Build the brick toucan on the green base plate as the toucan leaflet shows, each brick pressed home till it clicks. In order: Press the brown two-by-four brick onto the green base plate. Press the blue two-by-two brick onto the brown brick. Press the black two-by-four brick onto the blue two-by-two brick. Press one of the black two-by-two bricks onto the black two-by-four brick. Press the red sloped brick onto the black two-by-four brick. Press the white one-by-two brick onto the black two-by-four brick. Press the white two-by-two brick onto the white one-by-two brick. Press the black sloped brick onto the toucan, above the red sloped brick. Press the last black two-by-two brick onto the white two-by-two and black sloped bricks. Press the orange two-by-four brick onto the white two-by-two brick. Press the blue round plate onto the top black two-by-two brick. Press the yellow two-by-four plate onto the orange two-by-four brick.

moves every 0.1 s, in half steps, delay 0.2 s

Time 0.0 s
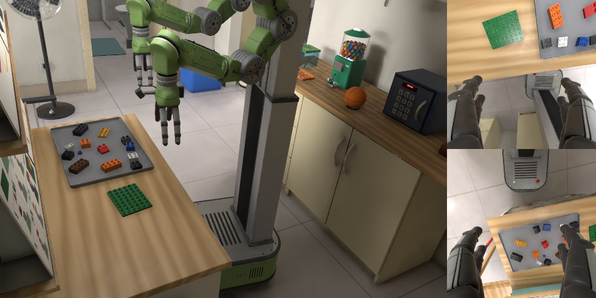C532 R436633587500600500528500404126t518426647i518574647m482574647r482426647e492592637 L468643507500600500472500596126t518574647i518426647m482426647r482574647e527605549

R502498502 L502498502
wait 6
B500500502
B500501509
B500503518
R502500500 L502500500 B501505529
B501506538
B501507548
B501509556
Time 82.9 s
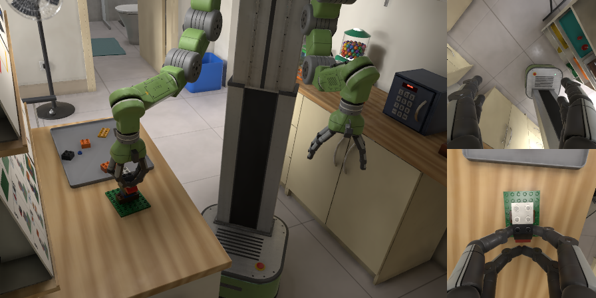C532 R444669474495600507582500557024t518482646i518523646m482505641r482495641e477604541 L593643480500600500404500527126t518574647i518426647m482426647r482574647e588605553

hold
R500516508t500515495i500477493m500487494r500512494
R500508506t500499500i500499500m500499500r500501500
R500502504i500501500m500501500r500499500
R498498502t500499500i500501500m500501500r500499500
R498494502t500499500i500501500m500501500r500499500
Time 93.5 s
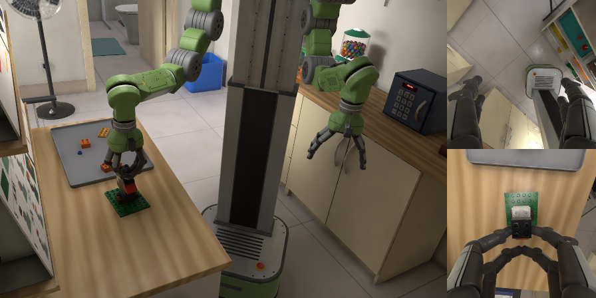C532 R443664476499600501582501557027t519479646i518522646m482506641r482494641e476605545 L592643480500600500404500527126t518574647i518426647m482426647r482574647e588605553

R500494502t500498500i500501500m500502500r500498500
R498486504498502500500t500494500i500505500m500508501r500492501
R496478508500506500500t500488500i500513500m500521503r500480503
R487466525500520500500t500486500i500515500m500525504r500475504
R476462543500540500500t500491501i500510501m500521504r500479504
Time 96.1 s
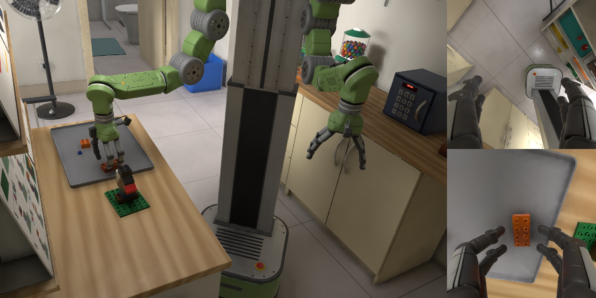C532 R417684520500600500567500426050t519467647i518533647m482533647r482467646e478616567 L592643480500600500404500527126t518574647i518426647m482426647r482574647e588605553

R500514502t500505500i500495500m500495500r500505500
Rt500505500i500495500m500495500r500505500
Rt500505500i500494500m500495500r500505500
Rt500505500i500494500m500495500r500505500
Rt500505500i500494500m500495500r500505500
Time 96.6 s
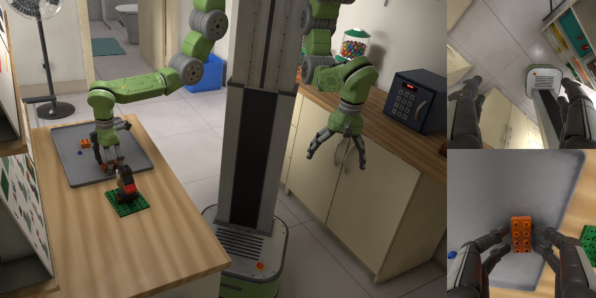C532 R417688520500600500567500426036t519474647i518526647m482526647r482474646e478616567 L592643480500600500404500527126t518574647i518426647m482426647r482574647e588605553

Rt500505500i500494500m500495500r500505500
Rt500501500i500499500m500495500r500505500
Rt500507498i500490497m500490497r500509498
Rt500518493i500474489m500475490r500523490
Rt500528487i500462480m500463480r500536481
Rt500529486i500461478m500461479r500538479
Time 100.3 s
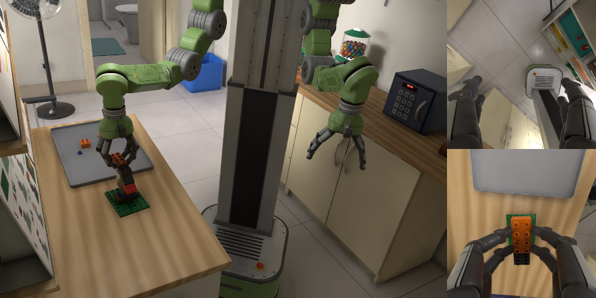C532 R433662489500600501582500558025t519480646i518521646m482521646r482480646e476607553 L592643480500600500404500527126t518574647i518426647m482426647r482574647e588605553

hold
hold
R502500502
R502498500
hold
hold
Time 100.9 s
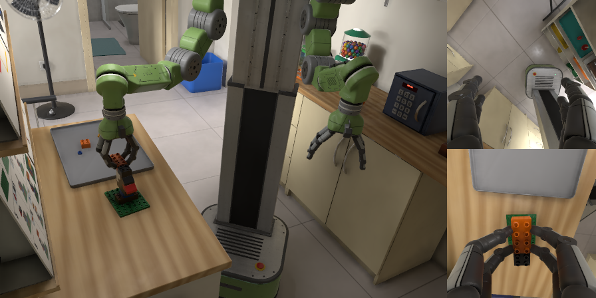C532 R433662489500600501582500558025t519480646i518521646m482521646r482480646e476607553 L592643480500600500404500527126t518574647i518426647m482426647r482574647e588605553

R502500502
R502502502
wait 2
R502508502
R502512502
R502514502
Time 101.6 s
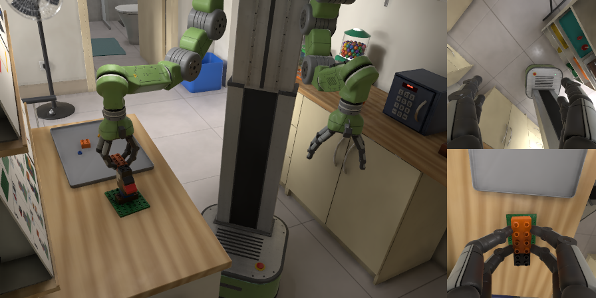C532 R434663489500600501582500558025t519480646i518521646m482521646r482480646e476608553 L592643480500600500404500527126t518574647i518426647m482426647r482574647e588605553

R504514502
R504516502502500500500
R504516502504500502500
hold
hold
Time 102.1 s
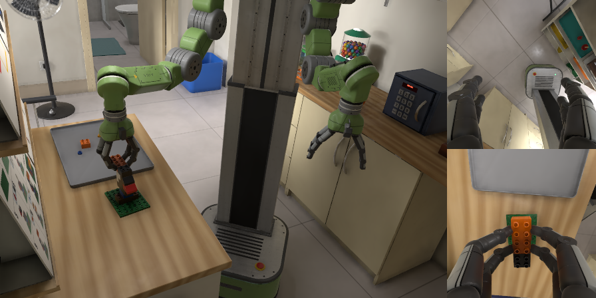C532 R434664489499600501582501557025t519480646i518521646m482520646r482480645e476608553 L592643480500600500404500527126t518574647i518426647m482426647r482574647e588605553

R502512502502500498500t500521491i500469486m500471487r500529487
R502508502t500507498i500489497m500489497r500511497
R500504502500500498500t500499500i500500501m500500501r500500501
R500500502t500499500i500501500m500501500r500499500
R500500502t500498500i500501500m500501500r500499500
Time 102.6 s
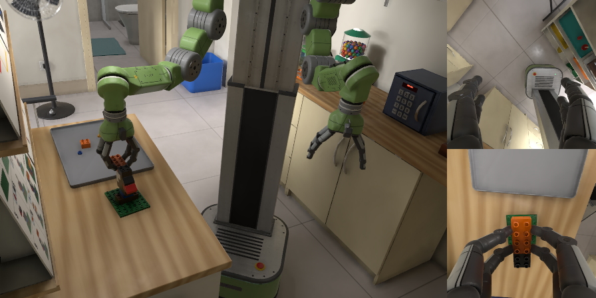C532 R434664489499600501582500557026t519479646i518521646m482521646r482479646e476608553 L592643480500600500404500527126t518574647i518426647m482426647r482574647e588605553

R500498502i500501499m500501499r500498499
Rt500494500i500505500m500505500r500495500
Rt500489500i500512499m500512500r500487500
Rt500488500i500513500m500513500r500487501
Rt500491500
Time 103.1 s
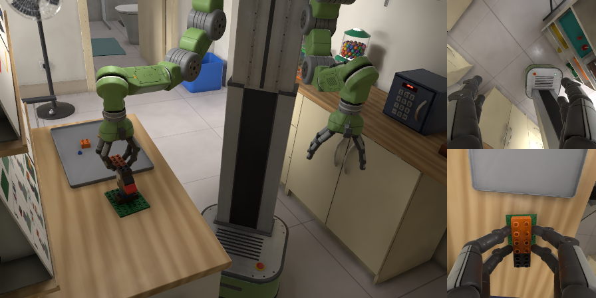C532 R434663489499600501582500558035t519474646i518526647m482525646r482475646e476608553 L592643480500600500404500527126t518574647i518426647m482426647r482574647e588605553

Rm500505500
Rt500494501i500506501m500506501r500494501
Rt500483503i500516503m500516503r500483503
Rt500472502i500527502m500528502r500472502
Rt500469499i500529500m500528500r500469499
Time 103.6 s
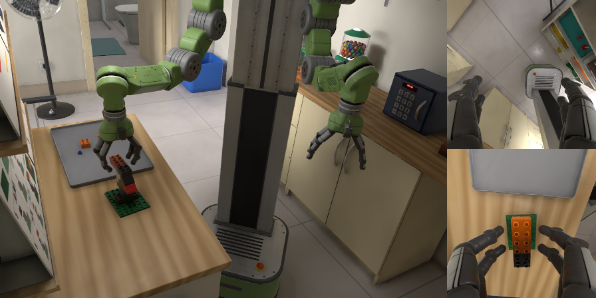C532 R434663489499600501582500557062t519461647i518539647m482539647r482461647e476608553 L592643480500600500404500527126t518574647i518426647m482426647r482574647e588605553

Rt500481498i500523497m500523497r500478497
Rt500489497r500488497
Rt500495499
hold
Rt499500500m500501500
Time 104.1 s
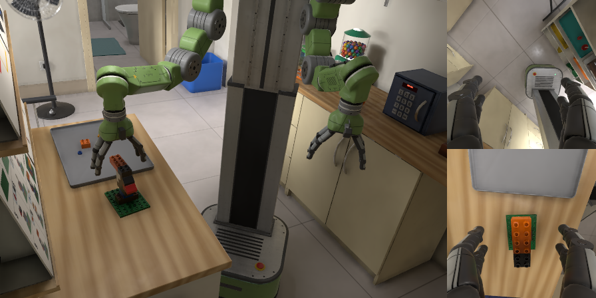C532 R434663489499600501582500557126t519427647i518573647m482573647r482427647e476608553 L592643480500600500404500527126t518574647i518426647m482426647r482574647e588605553

R500496502t500512500i500494500m500494500r500506500
R500490502t500513500i500489500m500488500r500511500
R494482508t500511500i500488500m500488500r500512500
R487474519t500507500i500489500m500488500r500511500
R475482529t500506500i500489500m500488500r500511500
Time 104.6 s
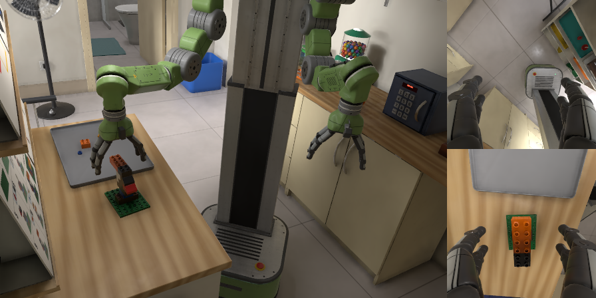C532 R433662489499600501582500557113t519437647i518565647m482565647r482435647e476607553 L592643480500600500404500527126t518574647i518426647m482426647r482574647e588605553

R464500542500498498500i500489500m500488500r500511500
R454514548t500505500i500489500m500488500r500511500
R453518552500498500500t500506500i500489498m500488496r500511498
R453520552500498500500t500508499i500488493m500488491r500512493
R453520552t500508499i500488488m500487486r500512488
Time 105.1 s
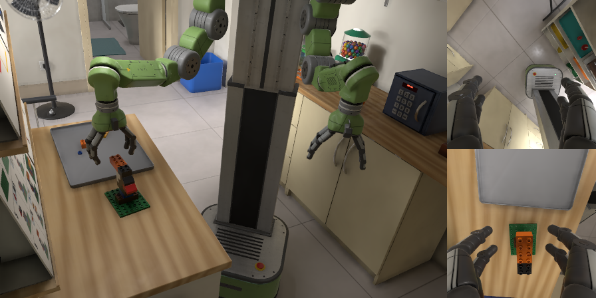C532 R425661498500600501581499558088t519445647i518549647m482548646r482451647e474607557 L592643480500600500404500527126t518574647i518426647m482426647r482574647e588605553

R453520552500498502500t500509498i500488486m500489488r500513486
R453520554500498502500t500509494i500489490m500489492r500511490
R455522554t500509491i500489495m500490497r500511495
R453520552500498500500t500510487m500494499
R453520552t500511490m500496500
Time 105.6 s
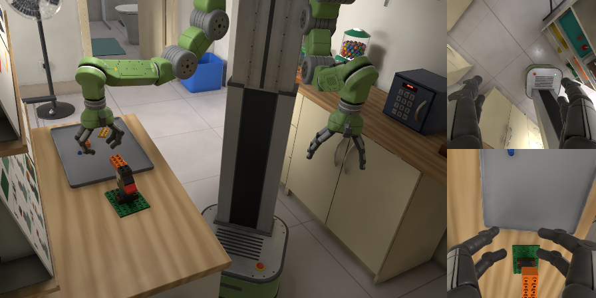C532 R413667511500600500580499560054t519459643i518530631m482529631r482470631e471609561 L592643480500600500404500527126t518574647i518426647m482426647r482574647e588605553

R453520552500498502500t500510494i500497500
R453520552500498502500t500507498m500499500r500501500
R453520550t500506499i500499500r500501500
R455526552500498502500t500495502i500496498m500496498r500504498
R455532552t500502500i500500499m500499500r500501500
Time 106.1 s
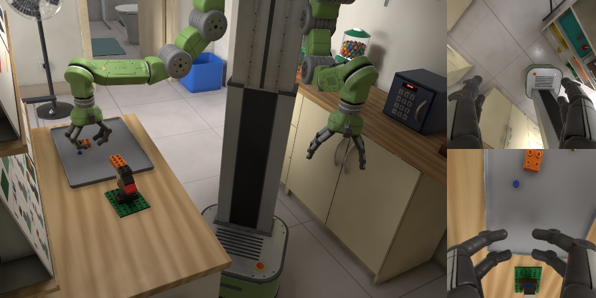C532 R400673525501600500579499561033t519474631i518523631m482523631r482476631e466609563 L592643480500600500404500527126t518574647i518426647m482426647r482574647e588605553

R458540548500498502500i500501500
R466544538i500502501m500502501
R477544527t500502499r500499500
R489536515
R498526506
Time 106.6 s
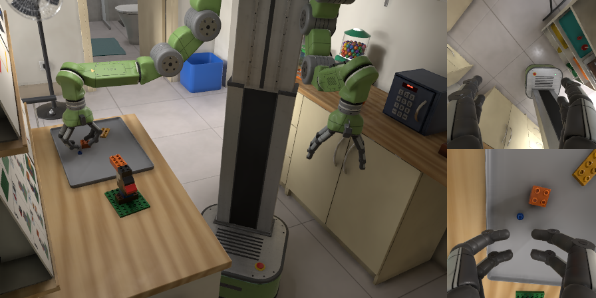C532 R389683536500600500578499562030t519476631i518523630m482522631r482478631e459609565 L592643480500600500404500527126t518574647i518426647m482426647r482574647e588605553

R502514502
hold
hold
R502498502
hold
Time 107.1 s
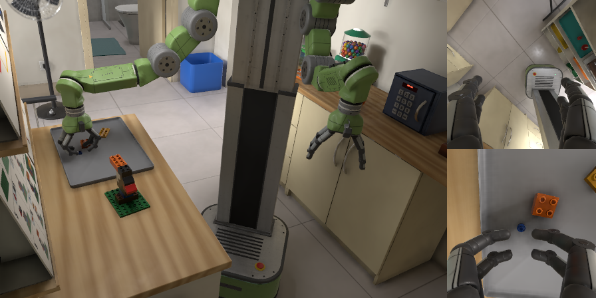C532 R388688537500600500578500562030t519477631i518523631m482523631r482477630e459609565 L592643480500600500404500527126t518574647i518426647m482426647r482574647e588605553

hold
R502506500498498500500
R502514500
R502524502
R502526502
R502522502
